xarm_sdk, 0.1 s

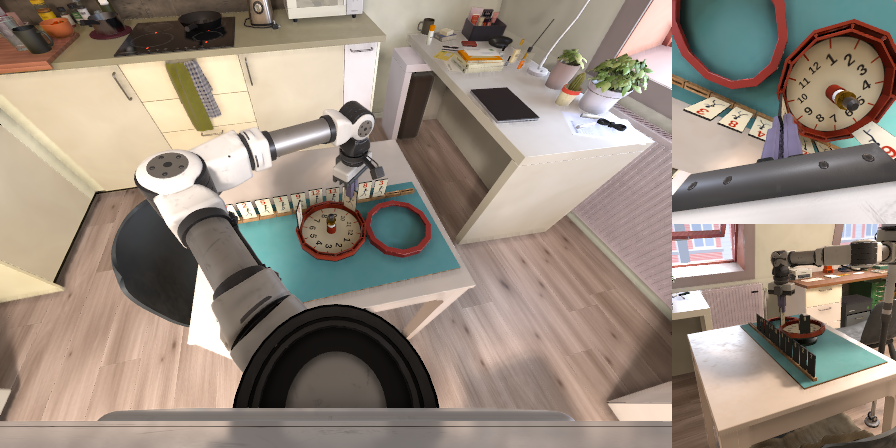R 736 -44 896, 0 -1 -100, -79 61 -1, 3. Base. Head 0 54. Camera 241 0 1422, 59 0 -81, 0 -100 0
arm.set_servo_cartesian([736.1, -43.6, 896.5, -179.7, -0.1, -127.5])
arm.set_gripper_position(20)
base.move(0.0, 0.0, 0.0)
head.move(0.0, 54.2)

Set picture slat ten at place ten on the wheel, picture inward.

arm.set_servo_cartesian([736.2, -42.7, 881.5, -180.0, -0.2, -127.4])
arm.set_gripper_position(0)
